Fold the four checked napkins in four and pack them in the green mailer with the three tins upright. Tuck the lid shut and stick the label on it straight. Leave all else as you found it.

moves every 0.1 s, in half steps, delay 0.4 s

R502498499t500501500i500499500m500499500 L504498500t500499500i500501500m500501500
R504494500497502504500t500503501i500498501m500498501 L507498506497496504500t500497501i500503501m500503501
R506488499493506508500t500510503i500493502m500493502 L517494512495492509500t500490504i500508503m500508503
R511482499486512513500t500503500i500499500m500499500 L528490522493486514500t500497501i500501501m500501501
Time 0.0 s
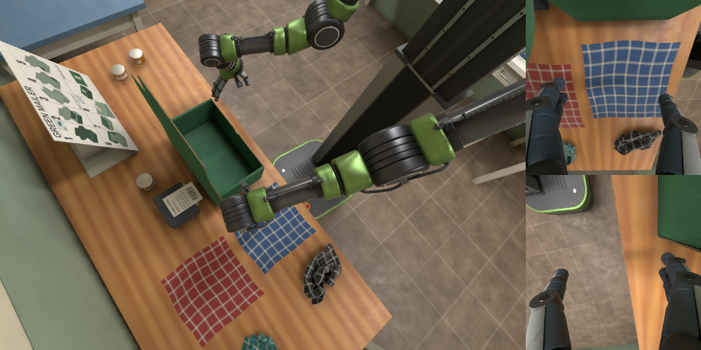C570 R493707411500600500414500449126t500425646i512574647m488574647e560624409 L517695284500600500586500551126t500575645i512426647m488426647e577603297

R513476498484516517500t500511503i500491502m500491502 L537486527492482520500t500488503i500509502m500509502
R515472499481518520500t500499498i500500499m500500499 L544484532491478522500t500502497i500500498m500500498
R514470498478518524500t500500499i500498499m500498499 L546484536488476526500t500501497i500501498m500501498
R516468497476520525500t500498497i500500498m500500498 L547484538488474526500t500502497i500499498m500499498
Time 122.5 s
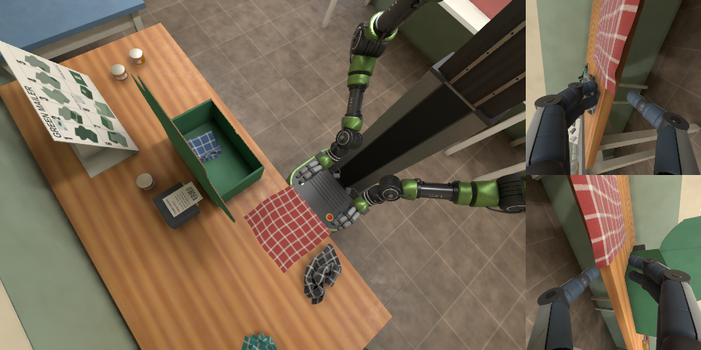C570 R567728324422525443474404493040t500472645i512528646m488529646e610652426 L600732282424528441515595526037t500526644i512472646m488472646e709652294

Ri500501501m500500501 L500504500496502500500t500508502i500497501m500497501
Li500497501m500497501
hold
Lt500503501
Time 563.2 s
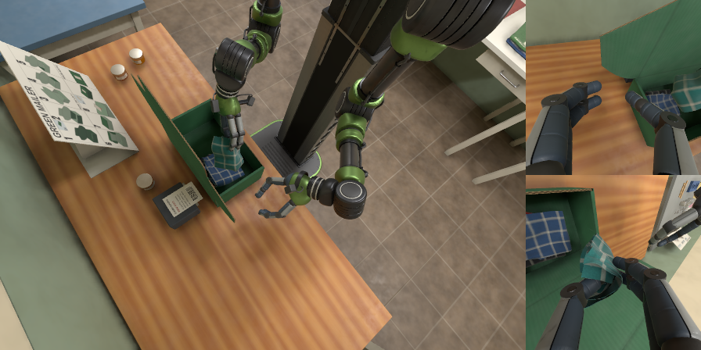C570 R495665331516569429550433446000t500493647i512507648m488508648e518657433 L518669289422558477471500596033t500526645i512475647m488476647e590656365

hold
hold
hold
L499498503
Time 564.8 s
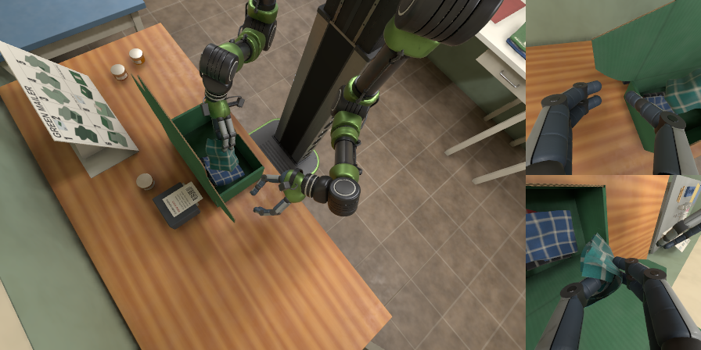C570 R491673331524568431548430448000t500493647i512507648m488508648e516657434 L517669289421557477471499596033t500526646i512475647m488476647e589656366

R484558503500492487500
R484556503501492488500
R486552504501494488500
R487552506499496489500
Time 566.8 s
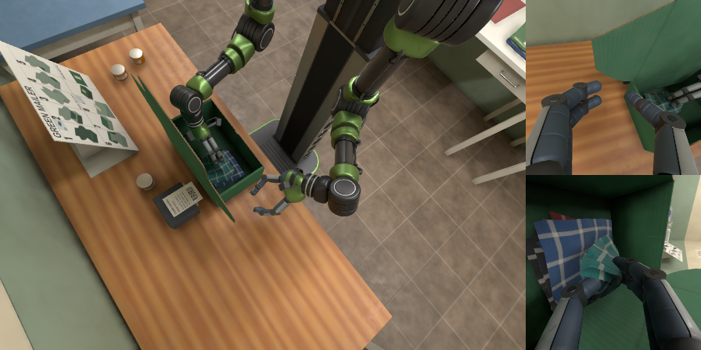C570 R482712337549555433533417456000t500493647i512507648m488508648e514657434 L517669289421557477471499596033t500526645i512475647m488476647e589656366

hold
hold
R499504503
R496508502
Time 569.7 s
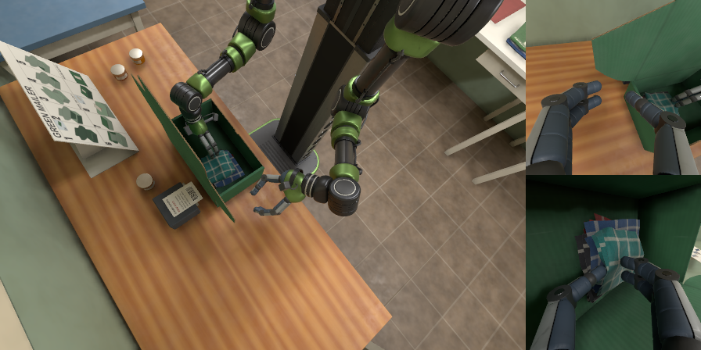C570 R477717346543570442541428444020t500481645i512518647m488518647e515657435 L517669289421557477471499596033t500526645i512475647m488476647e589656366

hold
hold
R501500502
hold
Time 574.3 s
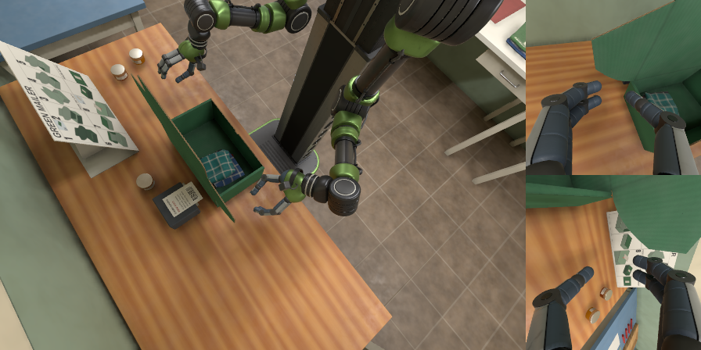C570 R441681402431561462448421469055t500463646i512535647m488535647e546652455 L517669289421557477471499596033t500526646i512475647m488476647e589656366

hold
R489502519496514497500t500499500i500501500m500501500
R478508537495528494500t500498500i500503500m500503500
R465514552492538488500
R459520555490542485500t500497500i500503500m500503500
R453526555489542481500
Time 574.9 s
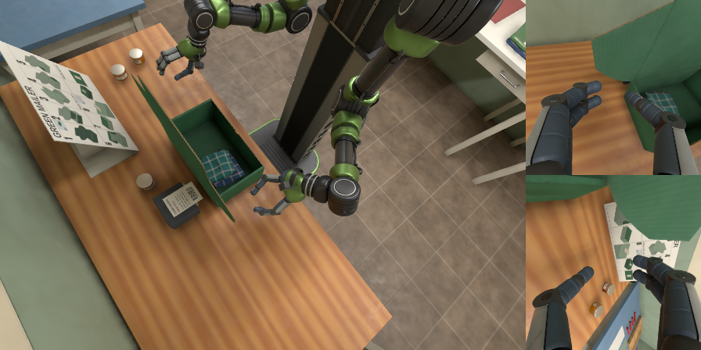C570 R441681403430561463447421470055t500463646i512535647m488535647e547652454 L517669289421557477471499596033t500526646i512475647m488476647e589656366

R450530553488542479500t500497500i500502500m500502500
R446532554489540477500i500502500m500502500
R443532553488540475500t500498500i500503500m500503500
R442530554487538473500t500498500i500502500
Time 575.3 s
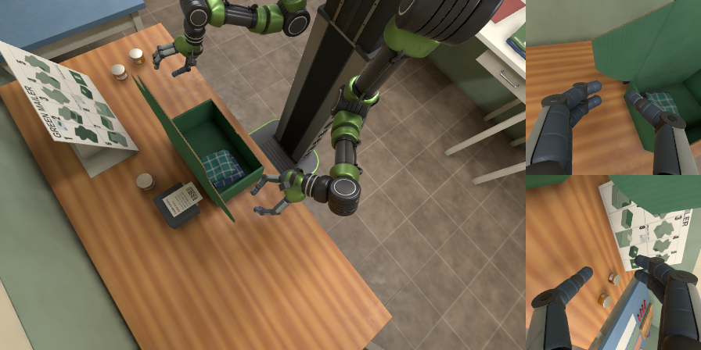C570 R435683411427564475437423486060t500461646i512538647m488538647e543654449 L517669289421557477471499596033t500526646i512475647m488476647e589656366

R442528554485538474500t500498500i500503500m500503500
R440526555485536474500t500498500i500502500
R440522555485536474500t500497500i500503500m500502500
R441518557485534474500t500498500i500502500
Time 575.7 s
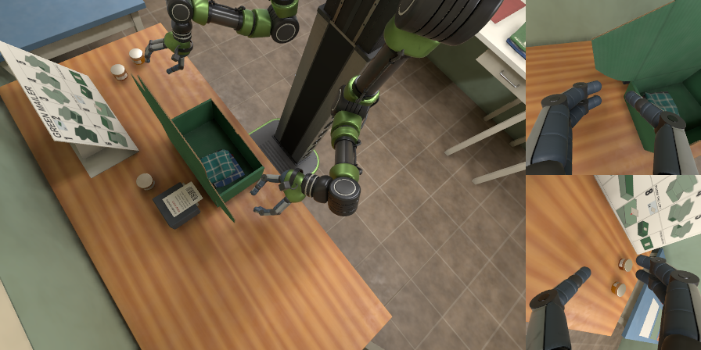C570 R426689420432572487426433507065t500459646i512540647m488540647e532656444 L517669289421557477471499596033t500526645i512475647m488476647e589656366

R441514557486534476500t500497500i500502500m500502500
R442512556488532479500m500502500
R445512553489532481500t500498500i500502500m500503500
R449514551489534481500
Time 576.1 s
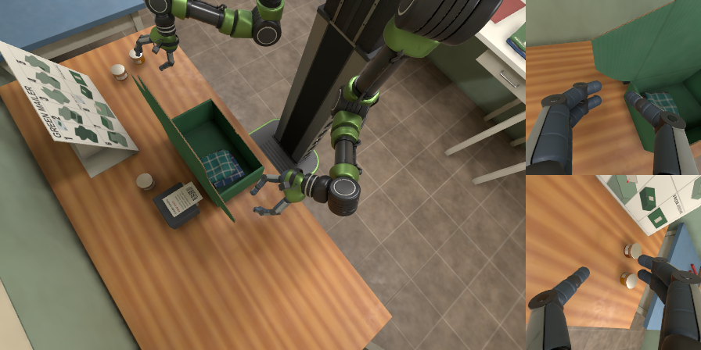C570 R416694429442581493421446529070t500456646i512543647m488543647e516657442 L516669289421557477471499596033t500526645i512475647m488476647e589656366

R451514550489534481500t500498500i500503500m500502500
R452516549489536481500i500502500
R454520548490536478500t500498500i500502500m500502500
R458522547490538478500
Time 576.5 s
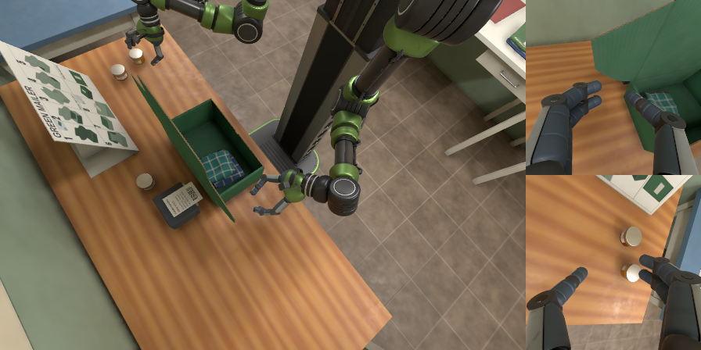C570 R406696438452588497422459547074t500454646i512545647m488545647e502656443 L516669289421557477471499596033t500526645i512475647m488476647e589656366

R461524547491538476500t500498500i500502500m500503500
R466524545491538476500m500502500
R471522542490538474500t500498500i500503500m500502500
R477520540491536476500i500502500
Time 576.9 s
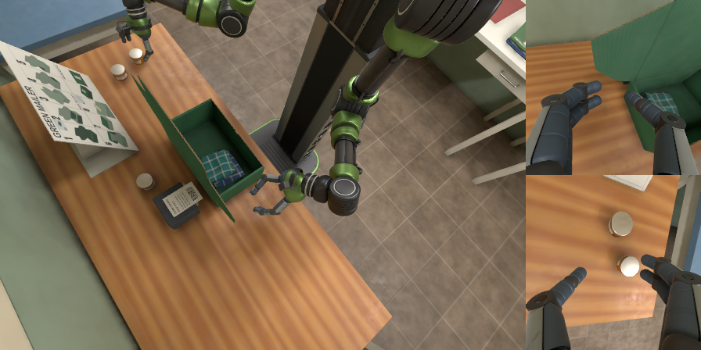C570 R398700447463593500429472565078t500452646i512547647m488546647e490652446 L516669289421557477471500596033t500526645i512475647m488476647e589656366

R482516537491534476500t500498500i500502500m500502500
R487514533492532477500
R491510528492528479500t500498500i500502500m500502500
R493506523494524483500m500502500
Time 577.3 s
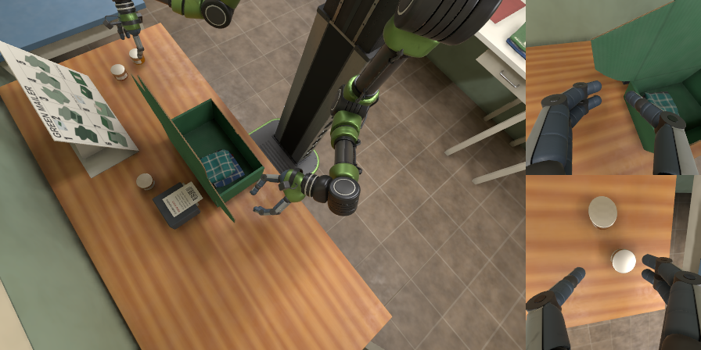C570 R393704454477597501442485580081t500450646i512549647m488549647e479647451 L516669289421557477471500596033t500526645i512475647m488476647e589656366

R497502517495520485500
R499500512
hold
hold
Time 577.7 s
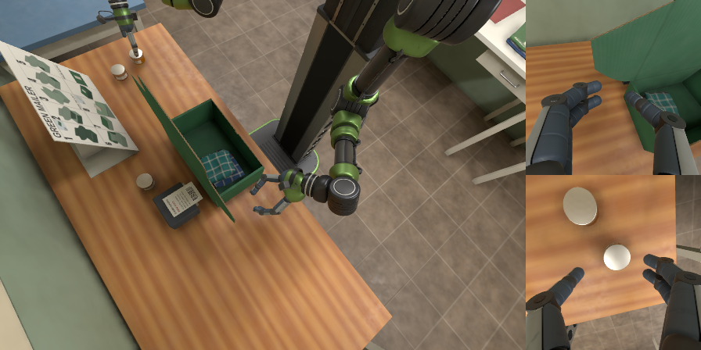C570 R390707459490600499457496590085t500448646i512550647m488550647e471643455 L516669289421557477471500596033t500526645i512475647m488476647e589656366

hold
hold
hold
hold
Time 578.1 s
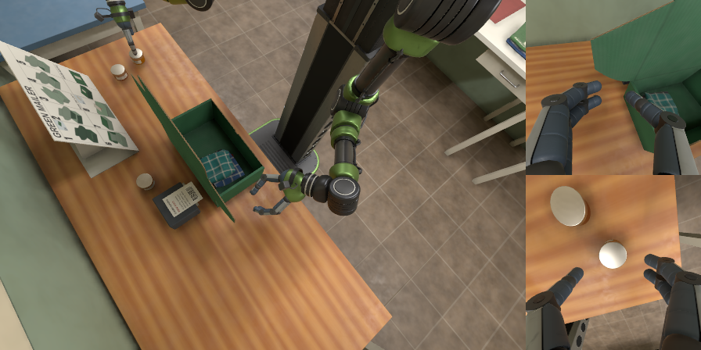C570 R390707461496600498463500593086t500448646i512551647m488551647e468641456 L516669289422557477471500596033t500526645i512475647m488476647e589656366

R503498496
hold
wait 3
R503508501t500502500i500499500m500499500
R503522501t500506500i500496500m500496500
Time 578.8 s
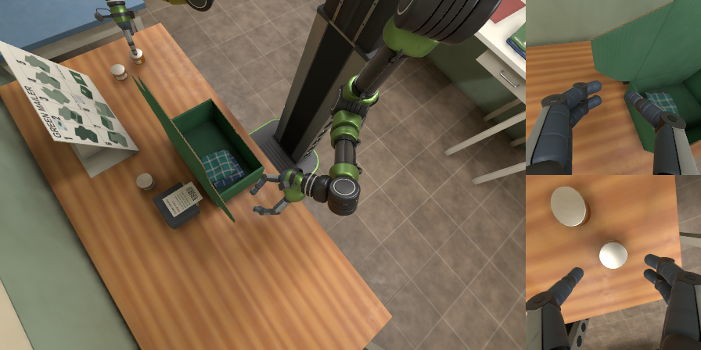C570 R390707461495600498463500593086t500448646i512551647m488551647e469641456 L516669289422557477471500596033t500526645i512475647m488476647e589656366

R503536501t500501500i500499500m500499500
R503544501t500505500i500496500m500496500
R502550499t500499500i500499500m500499500
R502554499i500501500m500501500
R500552500t500499500i500499500m500499500
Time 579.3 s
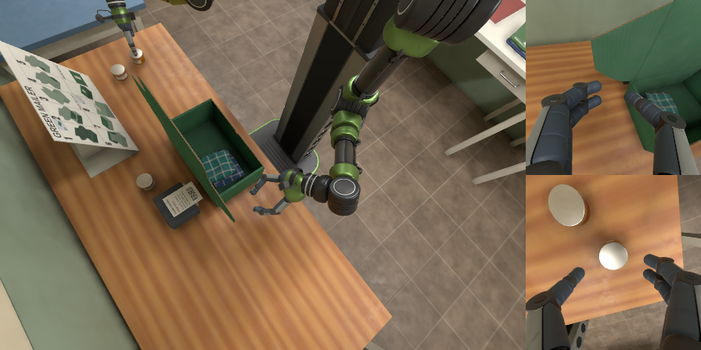C570 R390710461496600498463500593081t500451646i512549647m488549647e468640456 L516669289421557477471500596033t500526645i512475647m488476647e589656366

R503550501i500501500m500501500
R503542501t500504500i500497500m500497500
R503532501t500501500i500498500m500498500
R503518501t500502500
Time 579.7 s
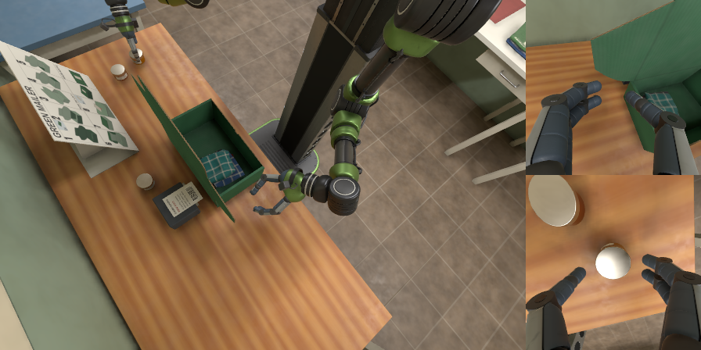C570 R390719461496600498463500593081t500451646i512548647m488549647e465638457 L516669289422557477471500596033t500526645i512475647m488476647e589656366

Rt500499500
hold
hold
Rt500504500i500496500m500496500
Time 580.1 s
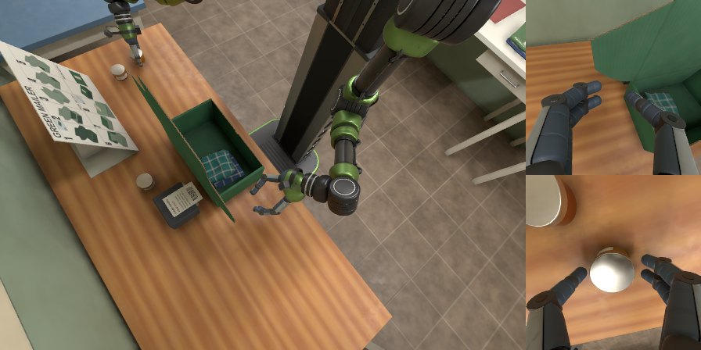C570 R390726461496600498463500593077t500453646i512547647m488547647e462636458 L516669289422557477471500596033t500526645i512475647m488476647e589656366

Rt500511500i500488500m500488500
Rt500511500
Rt500512500i500488500m500488500
Rt500504500i500498500m500497500
Rt500506499i500496499m500496499
Rt500511497i500491498m500491498
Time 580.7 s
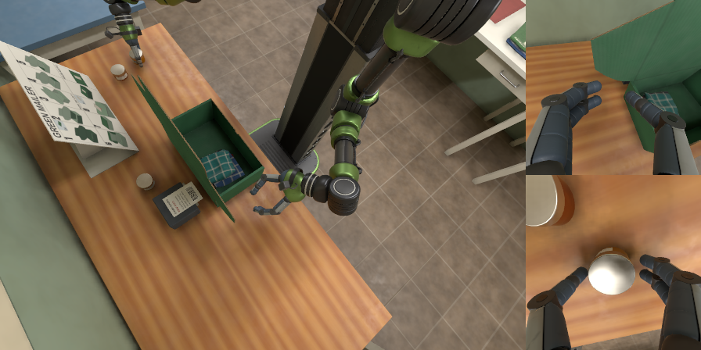C570 R390726461495600498463500593065t500459646i512540647m488541647e462636458 L516669289422557477471500596033t500526645i512475647m488476647e589656366

Rt500517495i500486497m500486497
Rt500516496i500485497
Ri500484497m500489498
hold
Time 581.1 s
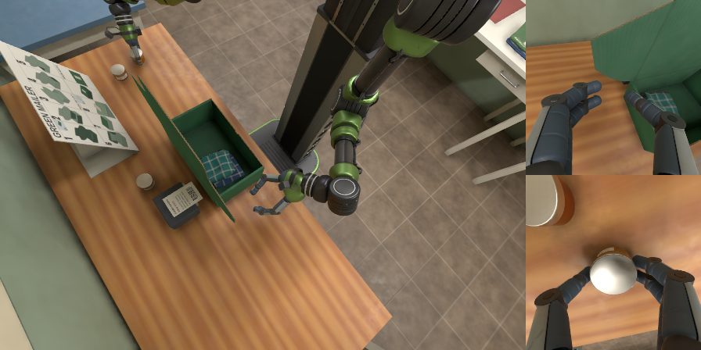C570 R390726461495600498463500593050t500467646i512534647m488533646e462636458 L516669289422557477471500596033t500526645i512475647m488476647e589656366

Rm500489498
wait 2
R504488498
R507476497
R511462495499502503500
R513456494
R514452493499504503500
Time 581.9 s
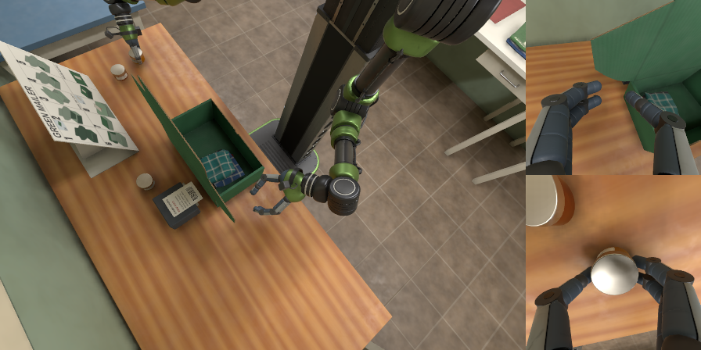C570 R390726461495600498463500593046t500469645i512533646m488530646e463636458 L516669289422557477471500596033t500526645i512475647m488476647e589656366

R518450491
R524452484499504503500
R531452477499504503500
R545454463499504503500
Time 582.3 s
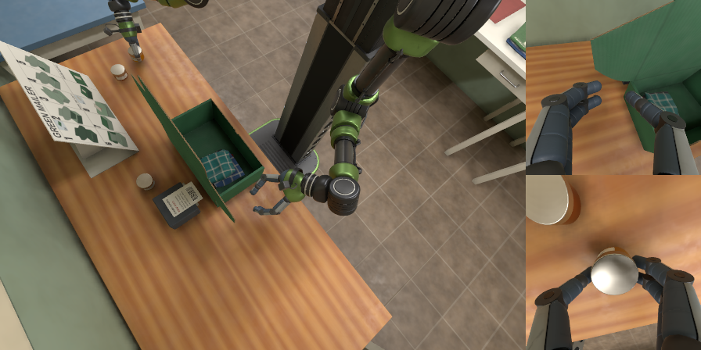C570 R391721461494600498464500593046t500469645i512533646m488530646e468641456 L516669289422557477471500596033t500526645i512475647m488476647e589656366

R558454450499506503500
R570454438499506503500
R579454429499508503500
R584456420497508504500
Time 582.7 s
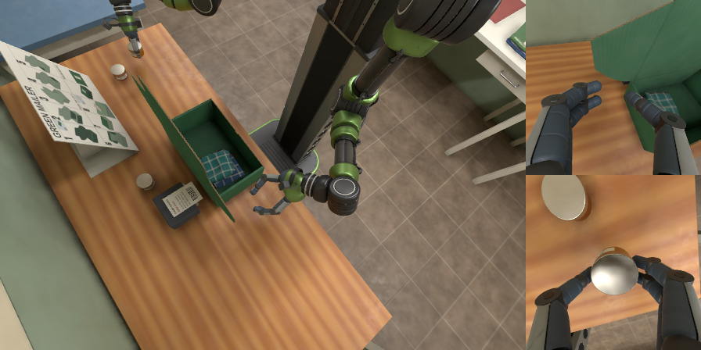C570 R394713458493600498466500594046t500469645i512533646m488530646e477646453 L516669289422558477471500596033t500526645i512475647m488476647e589656366

R588456419497508504500
R588458419497508504500
R587458421499508503500
R585460422499504503500
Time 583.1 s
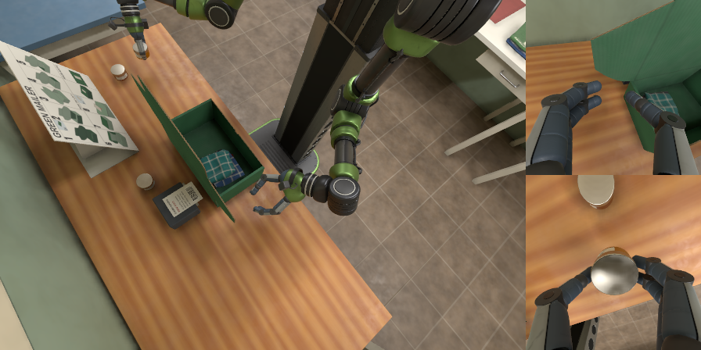C570 R405705448491600498469499595046t500469645i512533646m488530646e492653447 L516669289422557477471500596033t500526645i512475647m488476647e589656366

R583460423498498501500
R583458423499494498500
R585458422499492498500
R586460420499490498500
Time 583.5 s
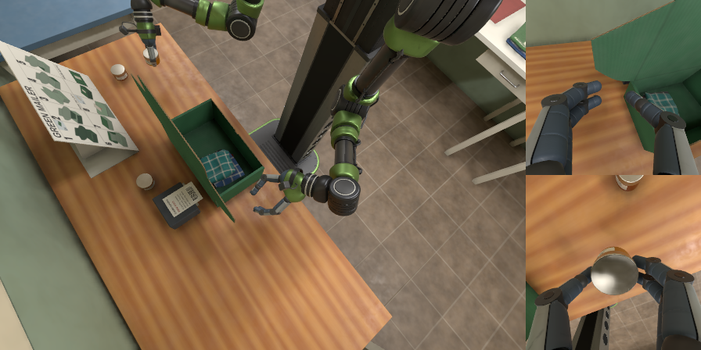C570 R420699434489599498474499597046t500469645i512533646m488530646e508656443 L516669289422557477471500596033t500526645i512475647m488476647e589656366

R586464420499490498500
R584472420499490498500
R580478420499490498500
R577488419499488498500
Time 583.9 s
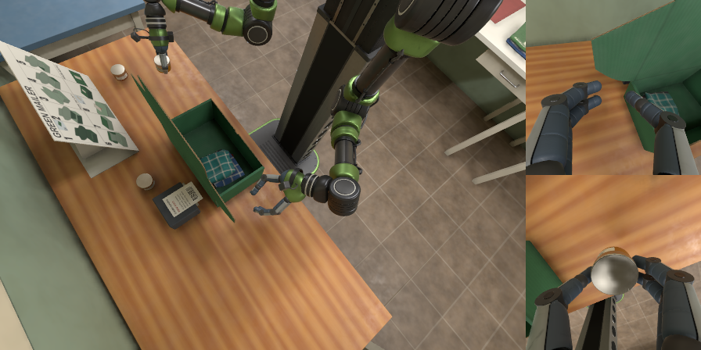C570 R433692421489599497471499596046t500469645i512533646m488530646e519657442 L516669289422557477471500596033t500526645i512475647m488476647e589656366

R576494418500486496500
R579498414500484496500
R579500410500482496500
R579500410500480496500
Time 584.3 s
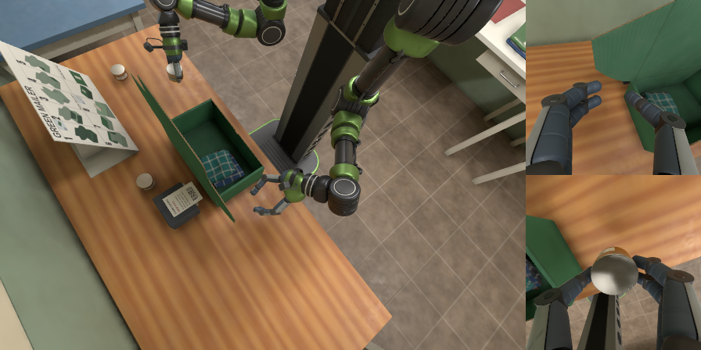C570 R447687407490599497466499594046t500469645i512533646m488530646e528657444 L517669289421557477471499596033t500526645i512475647m488476647e589656366

R575500411500478496500
R570500418500480496500
R562502426500482496500
R552502438500484496500
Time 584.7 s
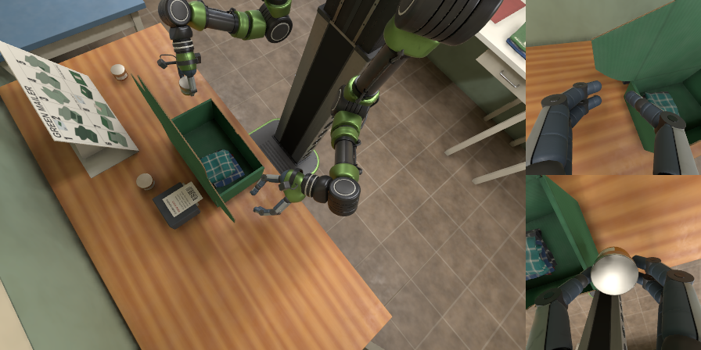C570 R460687392492600497457499590046t500469645i512533646m488530646e530656447 L517669289421557477471499596033t500526645i512475647m488476647e589656366

R541504452498486496500
R530510466499490498500
R521522475
R516538482500496500500
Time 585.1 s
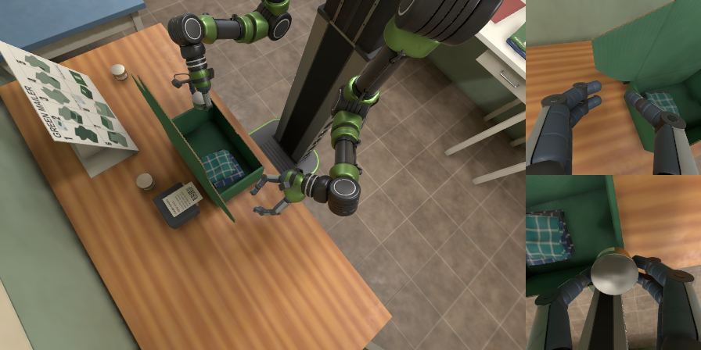C570 R471688379495600498447499585046t500469645i512533646m488530646e527657448 L517669289421557477471499596033t500526645i512475647m488476647e589656366

R512552488500496500500
R511562490
R509564491
R508558494498498501500
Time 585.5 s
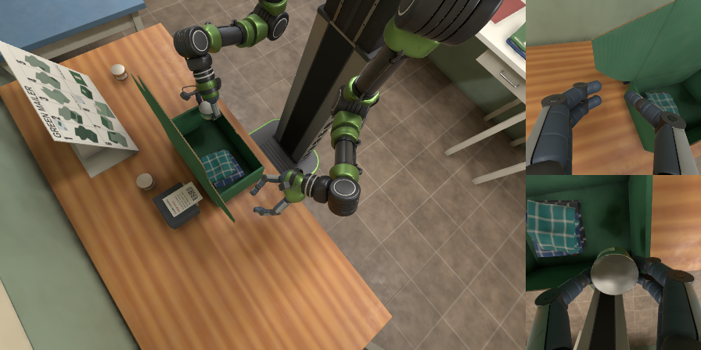C570 R476690372496600497443500582046t500469645i512533646m488530646e526657448 L517669289421557477471499596033t500526645i512475647m488476647e589656366

R506548495
R504530498500498500500
hold
hold
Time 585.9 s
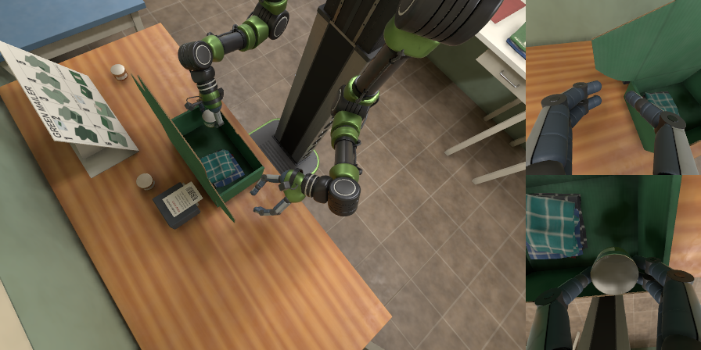C570 R477700370496600498441499581046t500469645i512533646m488530646e527657449 L517669289421557477471499596033t500526645i512475647m488476647e589656366

hold
hold
hold
hold
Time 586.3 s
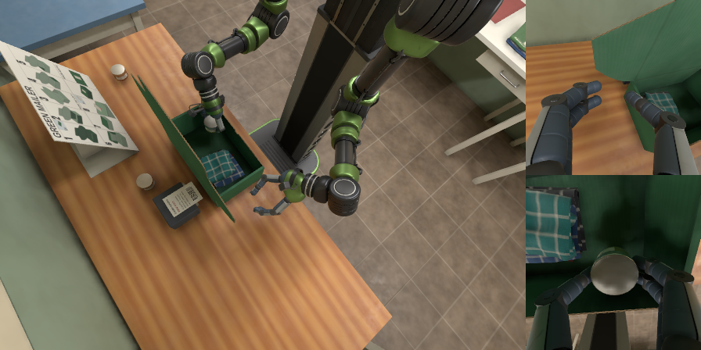C570 R478705370496600498440499580046t500469645i512533646m488530646e527657450 L517669289421557477471499596033t500526645i512475647m488476647e589656366

hold
R502500504
hold
Rt500514497m500488497
R501498502
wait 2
R501510502
R501524502
R502538504
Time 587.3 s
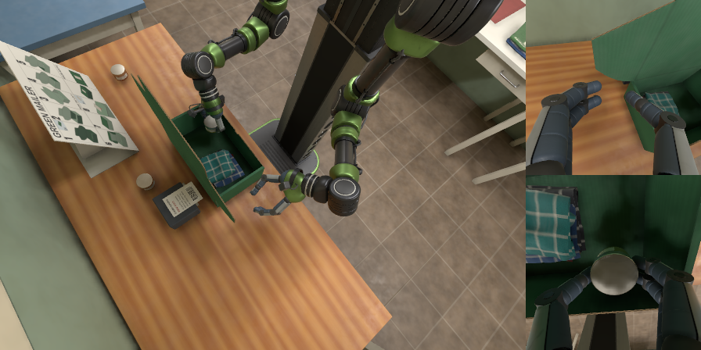C570 R478705370496600498440500580046t500469645i512533646m488530646e527657450 L517669289421557477471499596033t500526645i512475647m488476647e589656366

R502546504
R500550504
R500552504498500501500
R500550504
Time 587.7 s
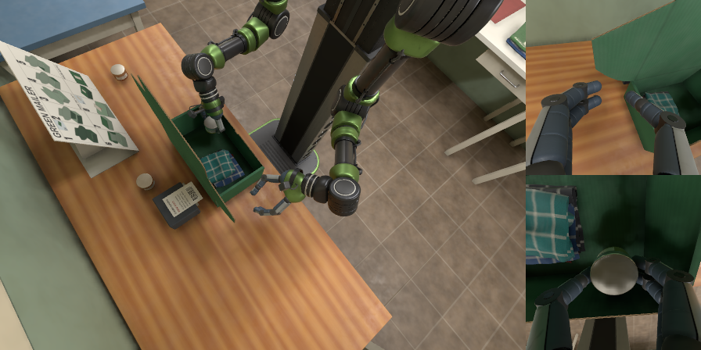C570 R478709370496600498441500580046t500469645i512533646m488530646e527657450 L517669289421557477471499596033t500526645i512475647m488476647e589656366

R501546502
R501538502
R503532501
R503526501
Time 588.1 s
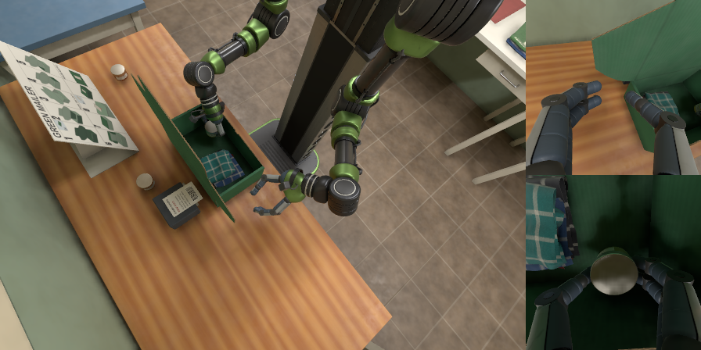C570 R477717370496600497440500580046t500469645i512533646m488530646e527656450 L517669289421557477471499596033t500526645i512475647m488476647e589656366

R503520501
R501512502
hold
hold
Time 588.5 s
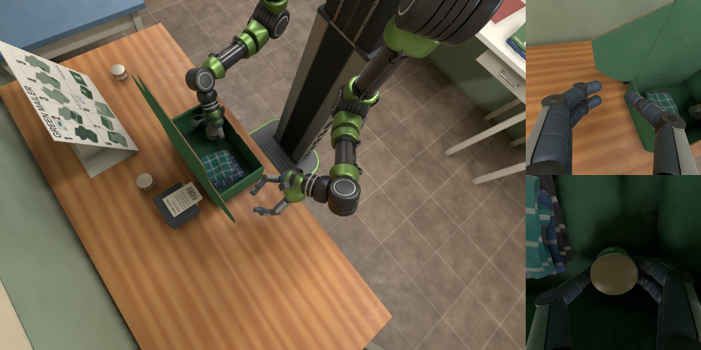C570 R478723370496600497440500580046t500469645i512533646m488530646e527657450 L517669289421557477471499596033t500526645i512475647m488476647e589656366

hold
Rt500511498i500488498m500492498
Rt500504500i500496500m500497500
Rt500499500i500501500m500501500
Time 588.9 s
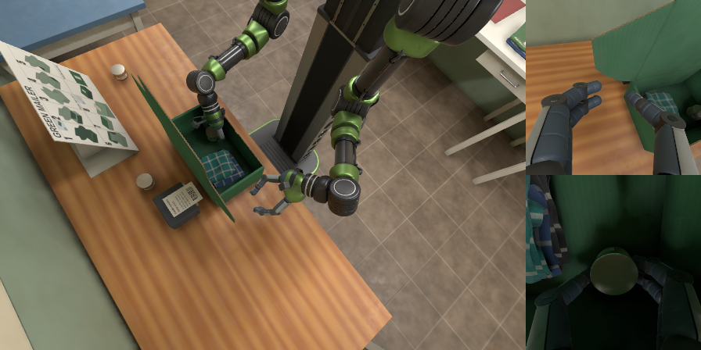C570 R477725370496600497440500580046t500469645i512533646m488530646e527657450 L517669289421557477471499596033t500526645i512475647m488476647e589656366

Rt500498500i500502500m500502500
Rt500497500i500503500m500503500
Rt500496500i500504500m500504500
Rt500493500i500507500m500509500
Ri500505500
Rt500495500
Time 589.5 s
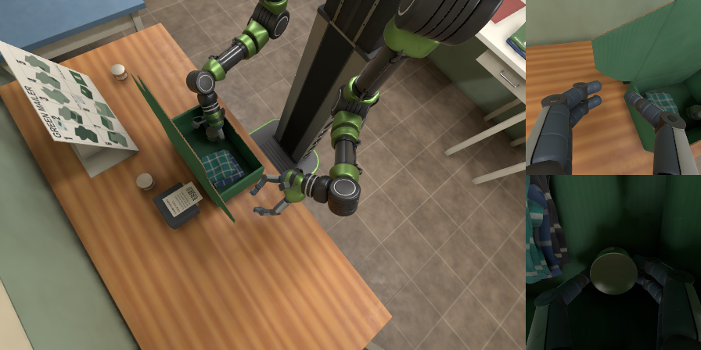C570 R477725370496600497440500580050t500466645i512535647m488531646e527657450 L517669289421557477471499596033t500526645i512475647m488476647e589656366

hold
hold
hold
R501486502
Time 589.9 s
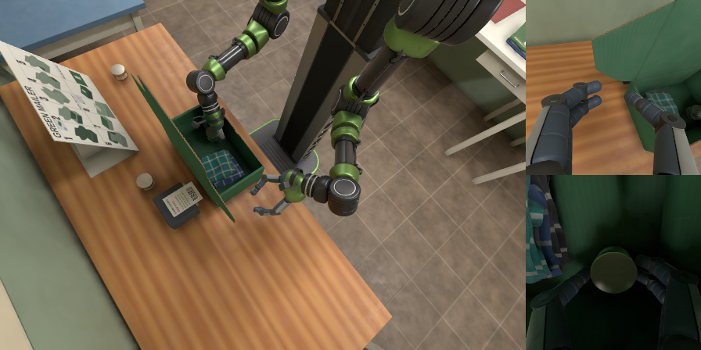C570 R477725370496600497440500580063t500460645i512540647m488539646e527657450 L517669289421557477471499596033t500526645i512475647m488476647e589656366

R500472500
R500456500
R500446500
R501440502
R500434500i500501500m500501501
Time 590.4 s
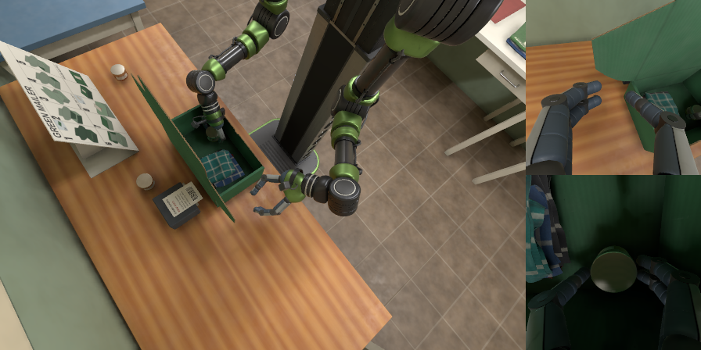C570 R477723370496600497440500580065t500458645i512540647m488540646e527657450 L517669289421557477471499596033t500526645i512475647m488476647e589656366

R498428501
R496422502t500499500
R494416505497502504500i500501500
R492414506495504504500m500501500
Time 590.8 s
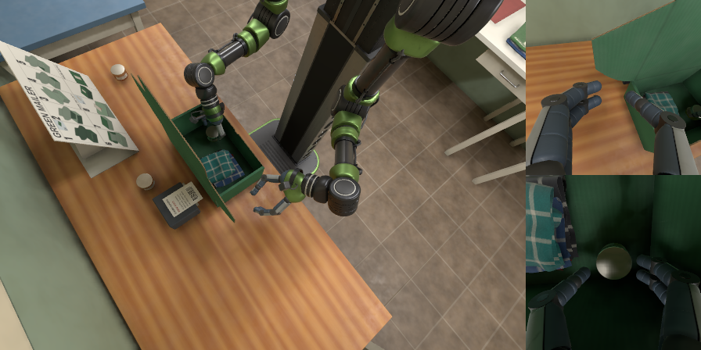C570 R477714370496600497440500580066t500458645i512541647m488541646e527656450 L517669289421557477471499596033t500526645i512475647m488476647e589656366

R489420510494504507500i500501500
R485430511494504507500t500498500i500502500
R477448517495506509500m500501500
R469464523495508509500t500498500i500502500m500502500
